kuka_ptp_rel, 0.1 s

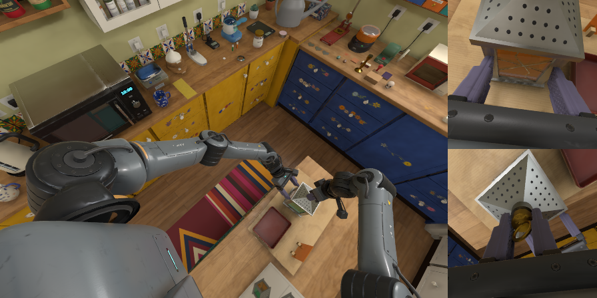R joints 65 1 -71 32 -77 -28 37, 589 -74 205, 0 0 -100, -97 25 0, 27. L joints 48 9 -81 32 -30 26 -152, 573 -8 103, 19 -78 -60, -97 -23 0, 74. Torso joints 785. Base. Camera 195 50 956, 25 35 -90, 81 -58 0

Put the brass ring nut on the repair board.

R: PTP_REL {A1 0.70, A2 -0.02, A3 -2.46, A4 0.14, A5 0.31, A6 2.31, A7 -10.92}
R: GRIP(0.4)
